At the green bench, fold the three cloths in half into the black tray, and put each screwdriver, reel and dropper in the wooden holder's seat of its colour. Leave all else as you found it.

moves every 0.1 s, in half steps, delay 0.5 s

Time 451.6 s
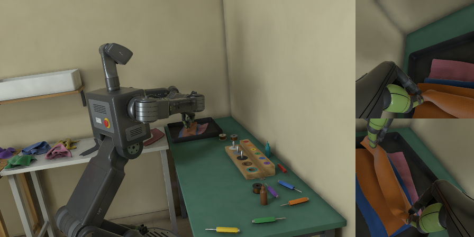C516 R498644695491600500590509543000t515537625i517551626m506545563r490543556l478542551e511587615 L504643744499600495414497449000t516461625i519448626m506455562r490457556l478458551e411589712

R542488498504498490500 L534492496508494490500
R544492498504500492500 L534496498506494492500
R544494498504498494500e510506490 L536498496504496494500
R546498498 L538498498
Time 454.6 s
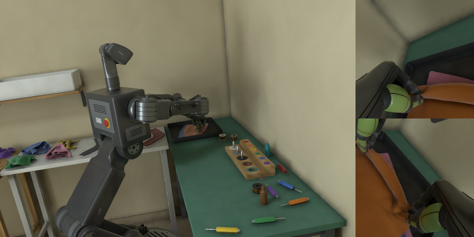C516 R515652695503600505589495545000t515537625i517551626m506545563r490543556l478542551e516591609 L515651744512599504418512445000t516461625i519448626m506455562r490457556l478458551e416594709

R486500498 L494502496500500500500
R490500496 L496502496
R494500496500500502500
hold
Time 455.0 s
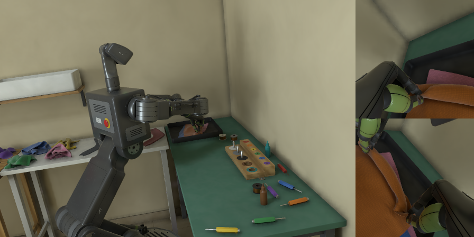C516 R513653695503600505589495545000t515537625i517551626m506545563r490543556l478542551e515591610 L514652744512599504418512445000t516461625i519448626m506455562r490457556l478458551e415595709

hold
Rt502524491
Rt502517494i502486494m500500503r500499502l500499501 Lt500486495i500512495m500500503r500501502l500501501
Rt500503498i499501499m500499506r500498505l501499503 Lt499499498i498499499m500501506r500501503l501502505
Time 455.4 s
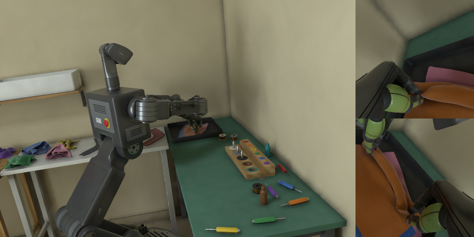C516 R509653695503600505589495545000t515537625i517551626m506545563r490543556l478542551e514592611 L513653744512599504417512445000t516461625i519448626m506455562r490457556l478458551e414595710

Rt500493499i498513500m500499510r500496507l501497506 Lt499508499i497488500m500501510r500502508l500501506
Rt500491499i498513499m500499508r500498507l501498507 Lt500511499i498488499m500501508r500501505l501501507
Rm500500502 Lm500500502
Ri499504500m500500502r500500502 Lt500504500i499497500m500500502r500500502
Rt500499500r500500502l500500501
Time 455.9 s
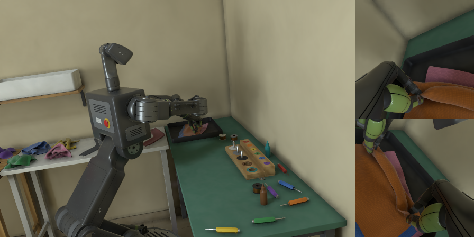C516 R509653695502600505589496545000t515537625i517552626m506545564r490543557l478541552e514592611 L513653744512599504417512445000t515461625i517447626m506455564r490458557l478459551e414595710

R498496498i500499500 Lr500500502
R500490498i500499500 L500490496
R502484498 L502484496r500501501
R504482496 L504480498r500501501
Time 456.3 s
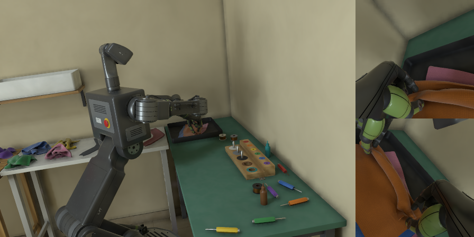C516 R509653695502600505589496545009t515530624i515564625m506543573r490540564l479539559e514592611 L513653744512599504417512445009t515470624i515436625m506457573r490459563l479460559e414595710

R504482496 L504482498
R506482498 L504482498
R506482498 L504480498
R504482498 L504480498
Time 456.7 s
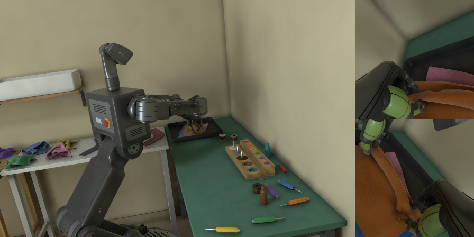C516 R509652695502600505589495545010t515529624i515565625m507543574r490540566l479539559e514591611 L513652743512599504417512445010t515471624i515436626m506457574r490459565l479460559e414595710

R504484498 L504482496
R502488498 L502488496
hold
hold
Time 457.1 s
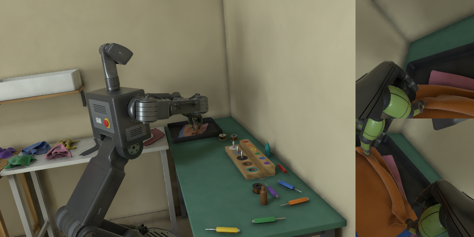C516 R510649695502600505589496545010t515529624i515565625m507543574r490540566l479539559e515589611 L514649744512599504417512445010t515471624i515436626m506457574r490460566l479460559e415593710

hold
hold
hold
Re498508502 L500496496
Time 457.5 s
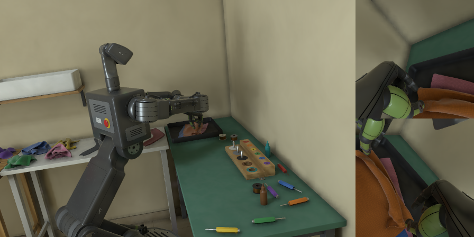C516 R511646695503600505589495545010t515529624i515565625m507543574r490540566l479539560e516588610 L515646744512599504417512445010t515471624i515436626m506457574r490460566l479460559e415592710

R500496496e500514500 Le504512498
Re502514500 Le502516500
Re502514502 L498496498e502518502
R500496498500502500500e502516502 Le502518504
R500496498e502518502 Le502520504
R498496498e502518502 Le502522502
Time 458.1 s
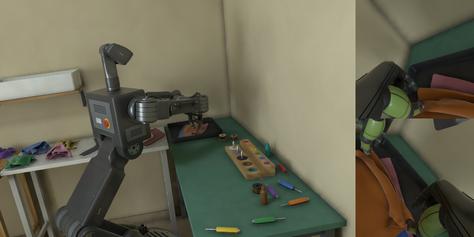C516 R511646695502600505589496545010t515529624i515565625m507543574r490540566l479539560e516588610 L515646744512599504417512445010t515471624i515436626m506457574r490460566l479460559e415592710

Re502518500 Le502520502
R500498498e502516500 Le504518502
Re502516500 L500500498e504516500
Re500512500 Le504512500
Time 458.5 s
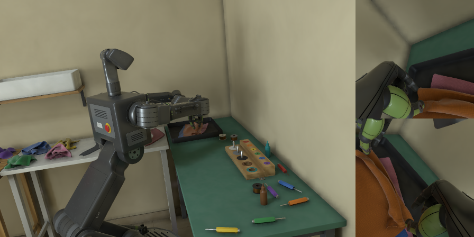C516 R511646695503600505589495545010t515529624i515565625m507543574r490540566l479539560e516592610 L515646744512599504417512445010t515471624i515436626m506457574r490460566l479460559e415595711

R500498496
hold
R500498498
hold
